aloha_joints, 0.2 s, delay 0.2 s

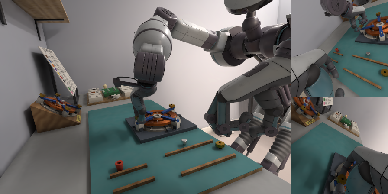R joints 143 -2 -126 75 108 -100 162, 768 42 65, 3 -6 -100, -13 -99 5, 9, tips 24 37 133, 26 77 135, 9 55 78. L joints 149 84 -114 118 91 -54 4, 642 389 125, 0 0 -100, -86 51 0, 17, tips 24 -32 133, 26 -84 135, 9 -54 93. Torso joints 363. Base. Camera 923 626 313, -30 -92 -25, -94 33 -9
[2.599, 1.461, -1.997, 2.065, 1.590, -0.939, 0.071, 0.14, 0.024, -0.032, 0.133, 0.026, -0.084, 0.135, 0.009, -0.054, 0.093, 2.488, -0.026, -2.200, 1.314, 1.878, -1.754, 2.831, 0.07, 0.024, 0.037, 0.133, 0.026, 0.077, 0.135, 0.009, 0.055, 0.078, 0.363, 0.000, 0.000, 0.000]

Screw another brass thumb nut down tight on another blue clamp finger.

[2.599, 1.461, -1.998, 2.065, 1.589, -0.938, 0.071, 0.14, 0.025, -0.032, 0.133, 0.026, -0.085, 0.135, 0.009, -0.054, 0.092, 2.514, 0.054, -2.159, 1.463, 1.715, -1.649, 2.598, 0.08, 0.024, 0.036, 0.133, 0.026, 0.077, 0.134, 0.009, 0.055, 0.078, 0.364, 0.000, 0.000, 0.000]
